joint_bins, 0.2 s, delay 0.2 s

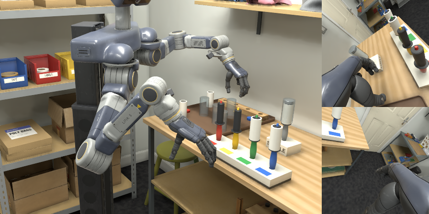R joints 92 52 -46 114 65 -102 -6, 363 -435 217, 0 0 -100, 100 0 0, 96, tips 15 -12 123, 21 106 124, 4 106 125, -13 107 122, -28 104 102. L joints 67 94 -82 105 93 -59 4, 488 212 230, 1 0 -100, -81 58 -1, 57, tips 15 -11 124, 24 -83 126, 6 -83 125, -10 -40 66, -22 -39 59. Torso joints 586. Base. Camera 454 -1413 731, -18 92 -34, 98 19 1

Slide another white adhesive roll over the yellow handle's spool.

129 125 126 128 126 129 126 255 128 128 128 128 128 128 128 128 128 128 128 128 128 128 128 151 115 128 121 137 118 90 152 128 128 128 128 128 128 128 128 128 128 128 128 128 128 128 132 128 128 128
